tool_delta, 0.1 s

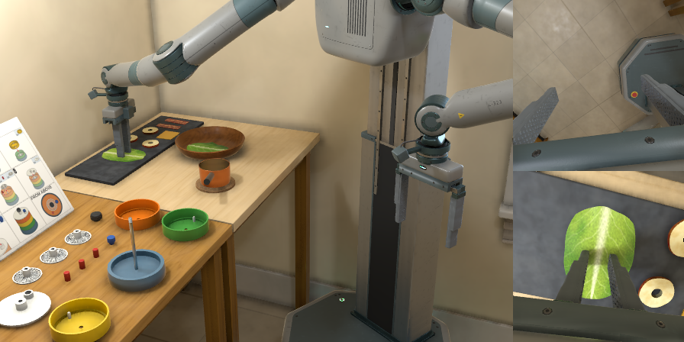R -464 851 2010, 0 100 0, 35 0 94, 30. L 343 724 1239, 0 100 0, -60 0 80, 128. Base. Camera 877, -1 42 91, 100 3 0

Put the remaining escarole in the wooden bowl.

R499499501500500500490 L500500500 B500500500
